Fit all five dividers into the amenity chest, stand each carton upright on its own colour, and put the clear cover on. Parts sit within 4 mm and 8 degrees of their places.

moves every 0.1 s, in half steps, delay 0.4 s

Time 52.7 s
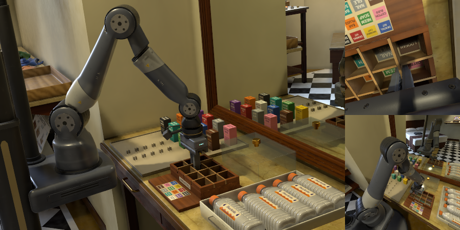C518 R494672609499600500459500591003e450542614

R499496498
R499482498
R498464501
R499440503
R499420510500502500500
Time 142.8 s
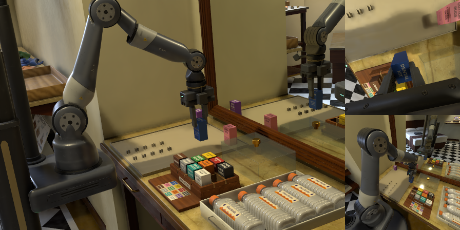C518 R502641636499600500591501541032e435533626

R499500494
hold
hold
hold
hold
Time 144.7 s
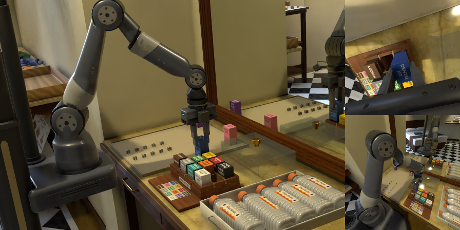C518 R501652619499600500591501541032e440535619

R499514498
R499508498500500500510
hold
hold
R498498501
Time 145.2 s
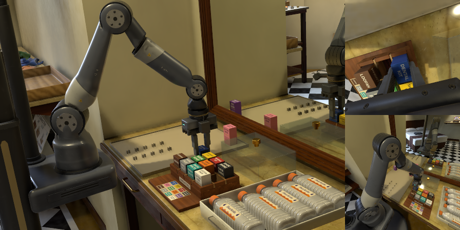C518 R501660619499600500591501541032e445539619

hold
hold
hold
hold
hold
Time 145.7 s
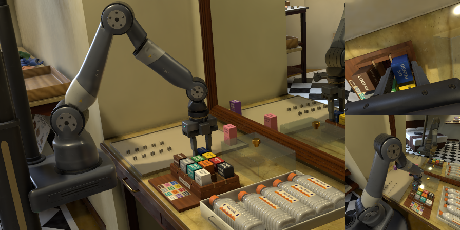C518 R501661619499600500591501541042e446539619

R500482500
R499466503
R500460513502496499500
R499466532500492500500
R502476567500482500500
R501490599500472500521
R501498620500462500500
R501500624500454500500
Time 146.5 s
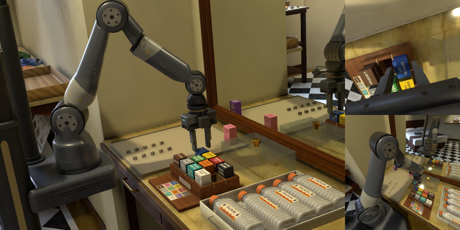C518 R501655621499600500590501543042e442537620

R501500624500448500500
R501500624502444499500
R500500627503442501500
R503498623503440501500
R502498626500438500500
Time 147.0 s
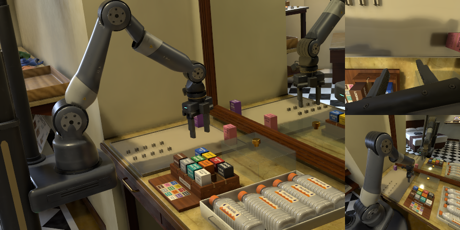C518 R502653650499600499572501570063e441538632

R500500623500440500500
R502500622502442499500
R503500623502444499500
R502498626503446501500
R501498624501450502500
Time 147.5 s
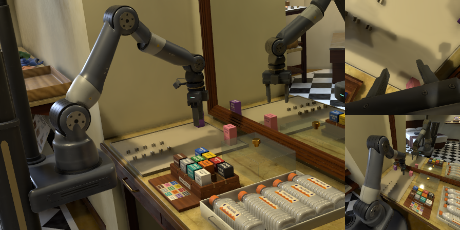C518 R503653685500600498523502597063e444544648

R501500620500458500500
R501500606502468499500
R502498579502478499500
R501498549502488499500
R501498522502494499500
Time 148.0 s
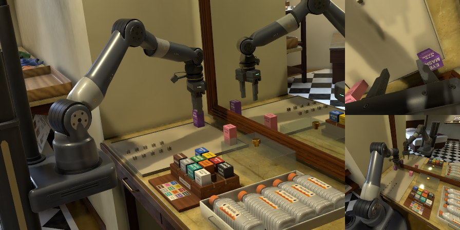C518 R504653719499600498473501596063e447557666

hold
hold
hold
hold
hold
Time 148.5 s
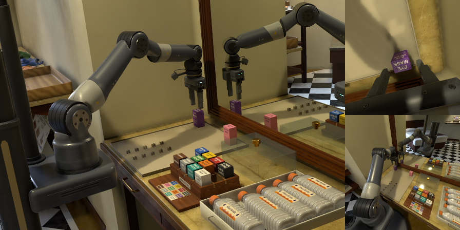C518 R505653735500600499458501591063e449570677

R502496495
hold
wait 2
R501512497
R501528497
R501534497
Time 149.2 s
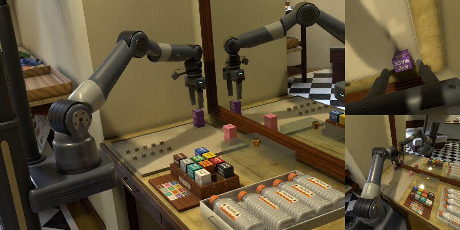C518 R505653734500600499459501591063e449569676

R498530496500500500476
R498520496
R499508498
hold
hold
hold
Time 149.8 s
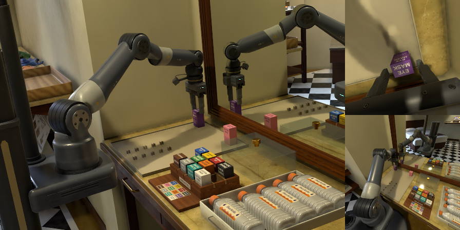C518 R505660734500600499459501591063e450572677

R499494498
R499482498
R500464496
R500438487
R500416470
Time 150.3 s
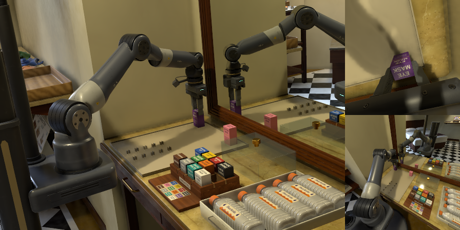C518 R505661734500600499459501591042e450573678

R503418437
R503432405501500502500
R504456384
R503478378
R504492373500500500500
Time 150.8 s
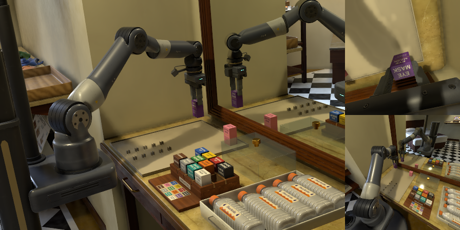C518 R505647730500600499459501591042e448566674

R505496370
R503496371500500500500
R501498372501500502500
R503498371
R504498373
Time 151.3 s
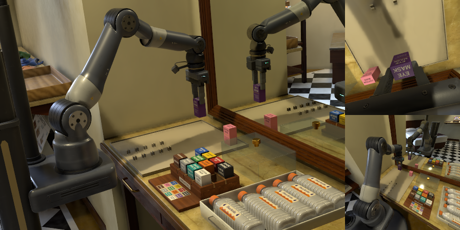C518 R506639698499600500459499591042e443547655

R502498374500500500500
R504498373
R504498373500500500500
R504500373
R502498374501500502500
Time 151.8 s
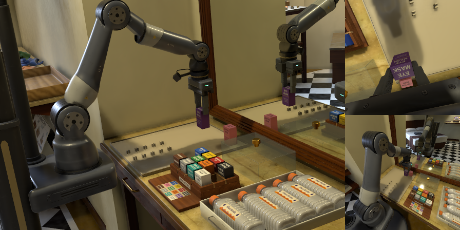C518 R506639663498600502459498591042e440538638

R504498373
R505498370
R504500373500500500500
R503500376
R504500373
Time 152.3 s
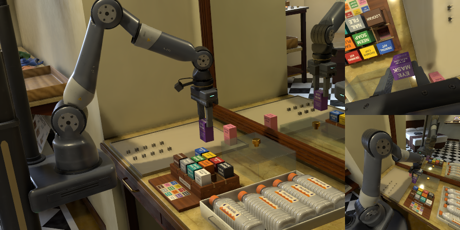C518 R507638629497600504459496591042e437534623

R504500380
R504504389500502500500
R504506418
R501506452
R499504478
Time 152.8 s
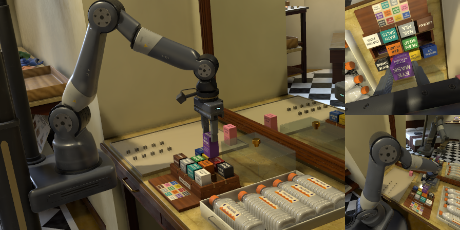C518 R507639594497600505459495591042e439535610

hold
hold
hold
hold
hold
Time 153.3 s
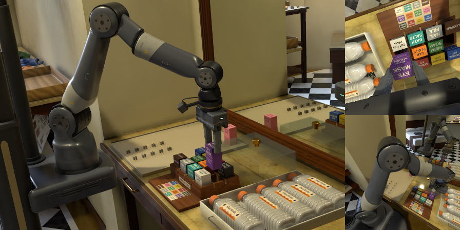C518 R508640578497600505459494591042e441538602

R499500503
R497500504
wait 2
R500498500
R500500500
R498514501
R497530499
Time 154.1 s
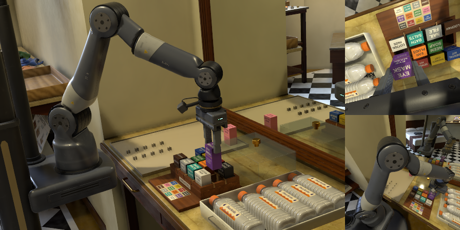C518 R507640579497600505459494591042e441538602

R497540499
R497542499
R500540500
R500536500
R498534501
R498532501
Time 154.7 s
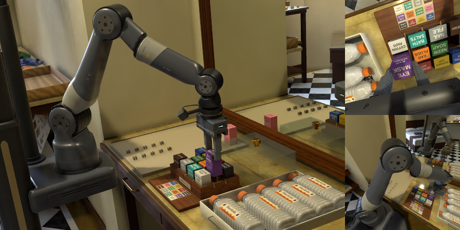C518 R507647579497600505459494591042e444540601

R498528501
R498520501
R500512500
R500508500500500500510
R498502501500500500504
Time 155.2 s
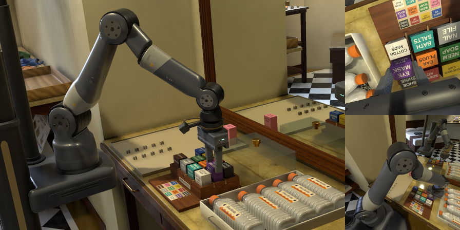C518 R507657579497600505459494591042e448543599

hold
hold
hold
hold
hold
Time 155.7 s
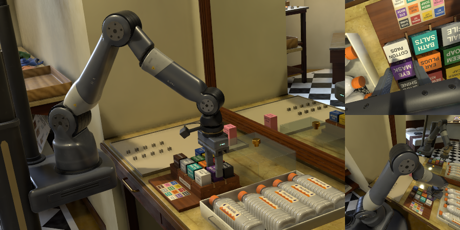C518 R507660579497600505459494591046e450545599

hold
hold
R500484500
R499468503
R504462520
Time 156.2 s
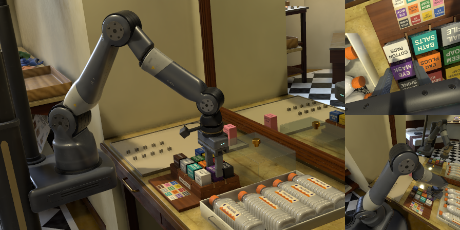C518 R507660579497600505459494591046e450545599

R510466544
R518478576
R523490601499500498516
R525496614
R527498617
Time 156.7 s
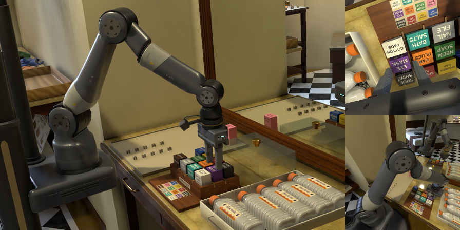C518 R508654582497600505459494591046e448543601

R528500615498500501500
R527500617497500499500
R527498617
R526500616499500498500
R528500615
